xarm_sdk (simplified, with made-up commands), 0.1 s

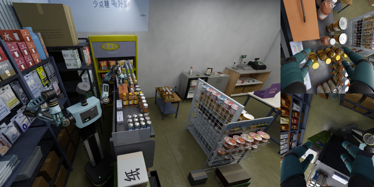R 280 -296 291, 21 -7 -97, -93 28 -22, 74, tips 18 -45 131, 19 45 131, -19 45 131, -19 -45 131. L 188 487 306, 20 42 -88, 65 61 44, 81, tips 19 49 131, 19 -49 131, -19 -48 131, -19 48 131. Base. Camera 1175 -428 926, -54 67 -50, 78 63 0
right.set_servo_cartesian([280.2, -295.6, 291.0, -167.0, -0.1, -106.9])
right.set_gripper_position(562)
right.move_thumb(18.5, -45.1, 131.1)
right.move_index(18.6, 45.0, 131.3)
right.move_middle(-18.6, 44.8, 131.3)
right.move_ring(-18.6, -45.4, 130.9)
left.set_servo_cartesian([187.6, 486.6, 305.9, 153.3, -8.7, 137.4])
left.set_gripper_position(616)
left.move_thumb(19.2, 48.5, 131.2)
left.move_index(18.6, -48.6, 130.9)
left.move_middle(-18.6, -48.0, 131.0)
left.move_ring(-18.6, 48.3, 131.1)
base.move(0.0, 0.0, 0.0)

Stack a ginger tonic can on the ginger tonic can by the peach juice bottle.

finish()
